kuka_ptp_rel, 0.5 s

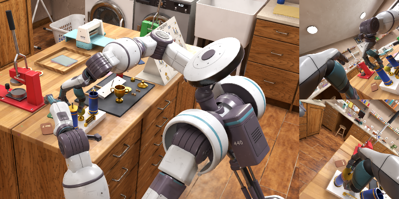R joints 140 8 -84 102 68 -91 84, 666 240 147, 0 -1 -100, 99 17 0, 44, tips 21 25 153, 34 89 155, 9 89 154. L joints 38 46 47 134 85 -67 -5, 565 430 222, 69 -31 -66, -60 28 -75, 119, tips 21 14 152, 30 -130 154, 6 -130 154. Torso joints 283. Base. Camera -403 1302 1081, 47 -73 -51, -81 -58 8

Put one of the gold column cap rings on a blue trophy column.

R: PTP_REL {A1 1.76, A2 1.21, A3 0.57, A4 0.36, A5 1.81, A6 -1.36, A7 0.80}
R: GRIP(52.0)
R: SET_thumb({thumb_x -0.2, thumb_y -5.2, thumb_z 0.2})
R: SET_index({index_x 0.1, index_y 5.4, index_z 0.1})
R: SET_middle({middle_x 0.0, middle_y 6.1, middle_z 0.2})
L: PTP_REL {A1 0.04, A2 0.06, A3 0.08, A4 0.08, A5 0.03, A6 -0.04, A7 0.11}
